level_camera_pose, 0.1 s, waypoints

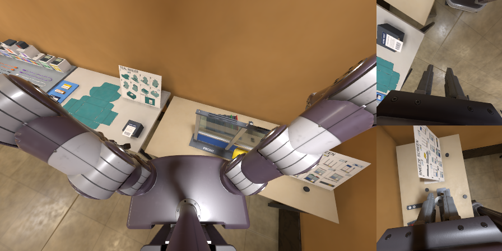R 544 529 232, 44 89 -16, -32 -1 -95, 21. L -383 644 166, -22 98 3, 1 4 -100, 28. Base. Head 0 62. Camera 1774, 0 88 47, 100 0 0
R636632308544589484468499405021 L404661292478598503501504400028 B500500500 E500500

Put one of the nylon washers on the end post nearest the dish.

R637633307544589486471499404011 L404661292478597503501503400028 E501500
